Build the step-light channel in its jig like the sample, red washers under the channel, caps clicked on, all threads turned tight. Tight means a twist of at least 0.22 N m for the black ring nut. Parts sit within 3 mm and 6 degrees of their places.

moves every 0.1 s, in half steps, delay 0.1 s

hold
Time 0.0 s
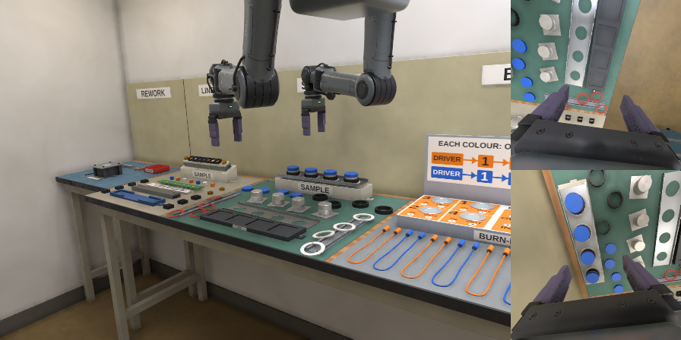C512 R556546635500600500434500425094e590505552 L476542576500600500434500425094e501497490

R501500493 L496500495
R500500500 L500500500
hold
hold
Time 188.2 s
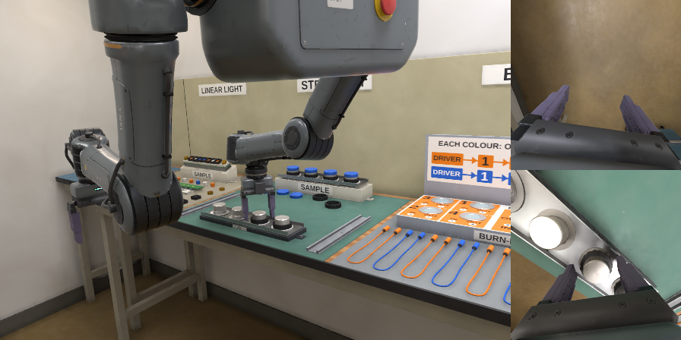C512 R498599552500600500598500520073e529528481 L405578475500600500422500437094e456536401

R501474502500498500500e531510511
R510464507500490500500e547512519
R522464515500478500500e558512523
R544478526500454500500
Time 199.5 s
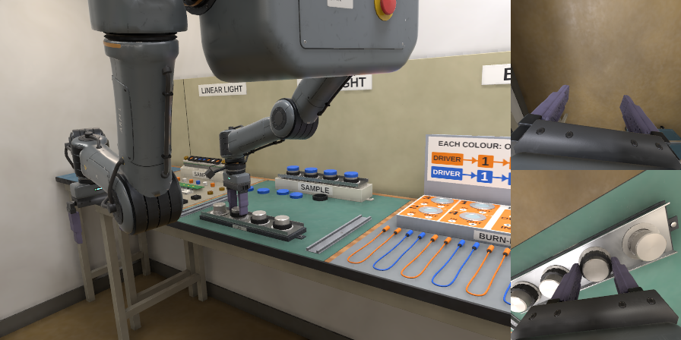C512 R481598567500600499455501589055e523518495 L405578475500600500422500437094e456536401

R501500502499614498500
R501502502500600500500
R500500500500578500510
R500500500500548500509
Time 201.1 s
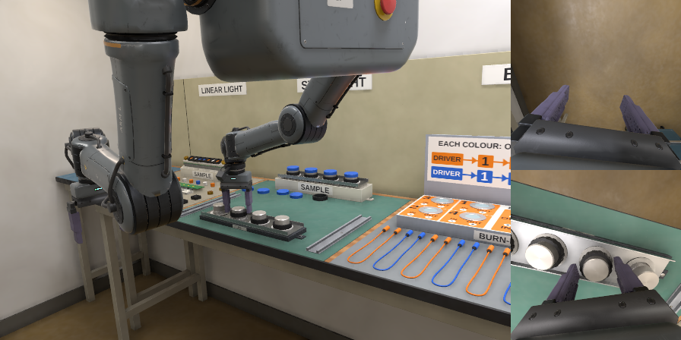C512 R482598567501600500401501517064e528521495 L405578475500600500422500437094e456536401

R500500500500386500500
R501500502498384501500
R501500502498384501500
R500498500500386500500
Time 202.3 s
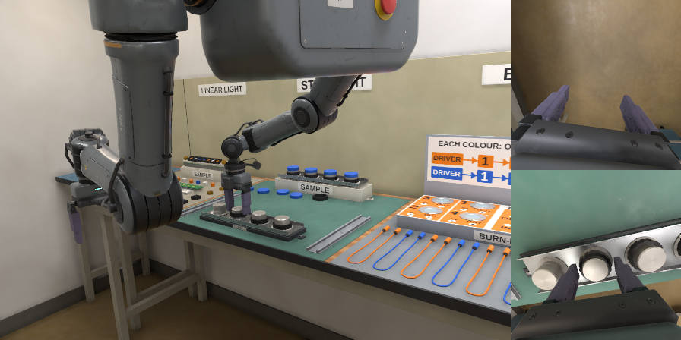C512 R481598567500600500580500440064e538515509 L405578475500600500422500437094e456536401

R500498500500424500487
R500500500500454500500
R500500500498480501500
R500500500
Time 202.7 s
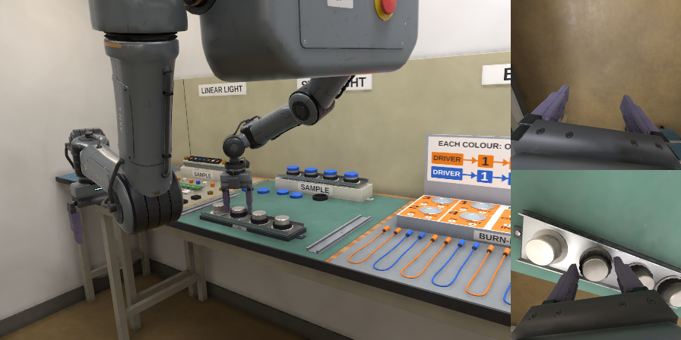C512 R482598567500600500599500485063e537510514 L405578475500600500422500437094e456536401

R500500500500498500500
hold
R500500500500500500494
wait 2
R498500501500532500500
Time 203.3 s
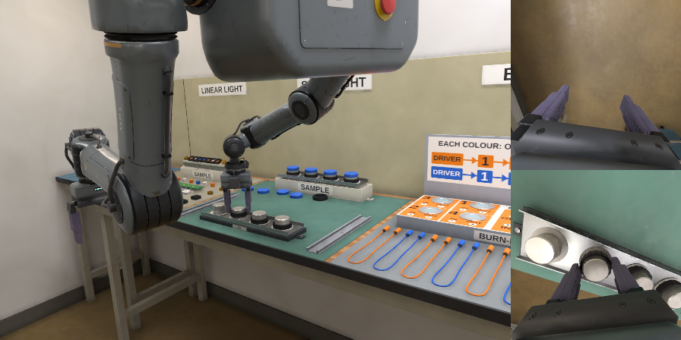C512 R482598567500600499599500487056e537509514 L405578475500600500422500437094e456536401

R498500501502566499500
R498500501503592501500e510534472
R500500500500608500500
R500500500500616500500
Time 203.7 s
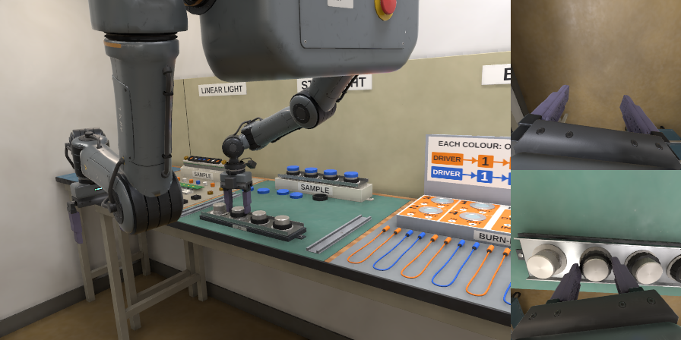C512 R481598567500600500584500446056e538513511 L405578475500600500422500437094e456536401

R498500501500616500500
R499500503500616500500
R499500503501616502500
R501500502501616502500
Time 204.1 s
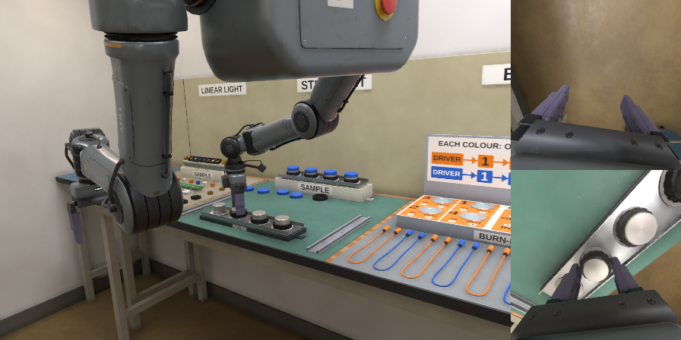C512 R481598567500600500511500401056e537519504 L405578474500600500422500437094e456536401

R501500502500616500500
R499500503500616500500
R499500503500616500500
R501500502500616500500
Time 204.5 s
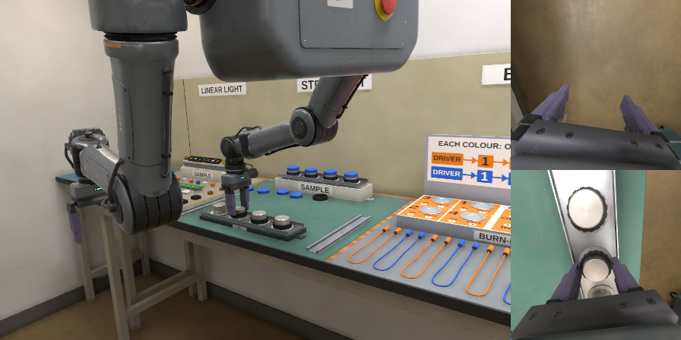C512 R481598567500600500429500429056e535523498 L405578474500600500422500437094e456536401

R501500502500616500500
R501500502500616500500
R501500502500616500500
R501500502500616500500
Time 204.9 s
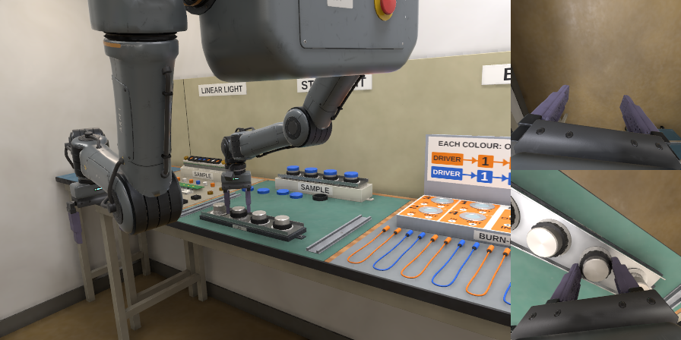C512 R481598567500600500401500510056e531522495 L405578474500600500422500437094e456536401

R501500502500616500500
R501500502499616498500
R501500502499616498500
R501500502500616500500
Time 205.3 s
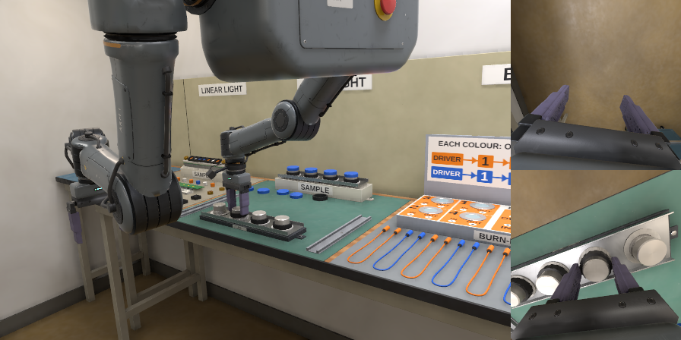C512 R481598567500600500446500584056e523518495 L405578474500600500422500437094e456536401

R501500502500612500500
R500498500499598498500
R500498500500576500510
R500498500500546500508
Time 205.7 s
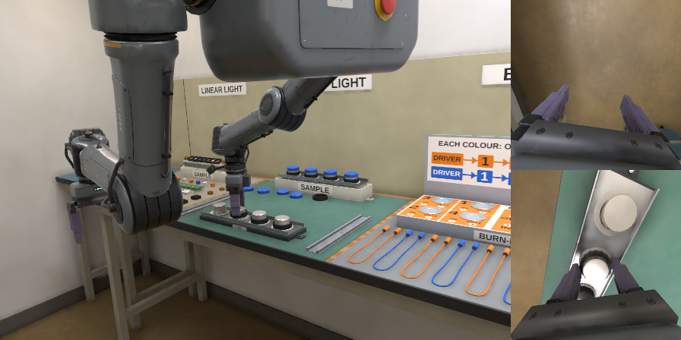C512 R481598567500600500526500597056e516511498 L405578475500600500422500437094e456536401

hold
R501498502500476500500
R500500500500438500500
R501502497500408500500e523530488
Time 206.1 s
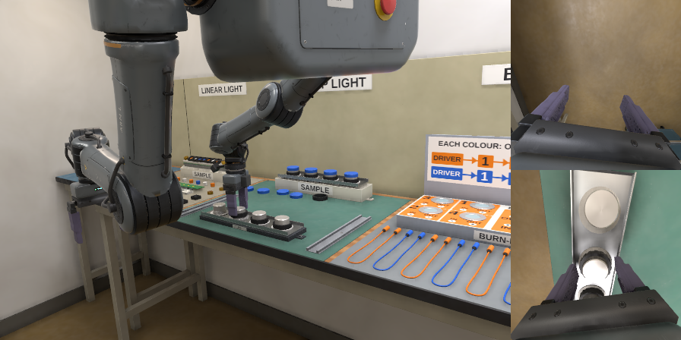C512 R481598568500600500538500592066e515510498 L405578475500600500422500437094e456536401

R500500500500392500500
R500502500500384500500
R500500500498384501500
R502500499498384501500
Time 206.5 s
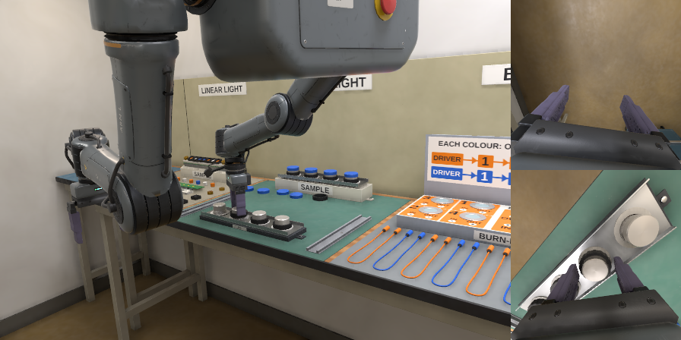C512 R481598568500600501462500592064e521516496 L405578475500600500422500437094e456536401

R500500500500384500500
R500500500500384500500
R500500500501384502500
R501500502499384503500
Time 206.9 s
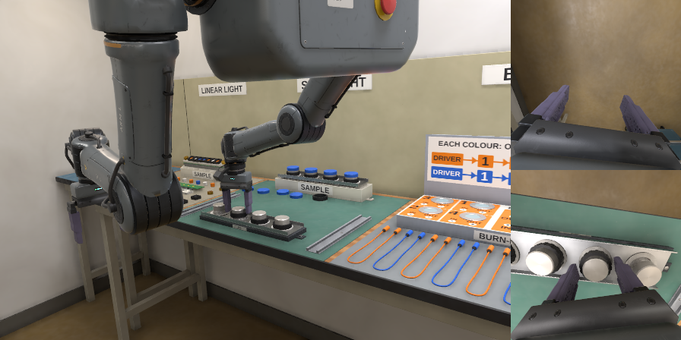C512 R481598567501600500404501528064e528521495 L405578475500600500422500437094e456536401

R500500500498386501500
R498500501500386500500
R500500500500384500500
R500500500500384500500
